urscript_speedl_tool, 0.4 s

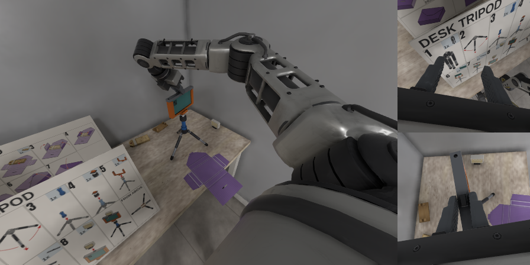R -84 234 566, 35 76 54, 85 -1 -53, 19. L -464 287 4, -1 86 51, 100 0 3, 60. Base. Head -40 40. Camera 1342, 0 64 77, 100 0 0

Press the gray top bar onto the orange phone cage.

speedl(in_tool([0.012, 0.000, -0.015, 0.00, 0.00, 0.00]), a=5) # right
rq_move(232) # right
speedl(in_tool([0.000, 0.000, 0.000, 0.00, 0.00, 0.00]), a=5) # left
rq_move(116) # left
set_base([0.000, 0.000, 0.000])
set_head([0.00, 0.00])
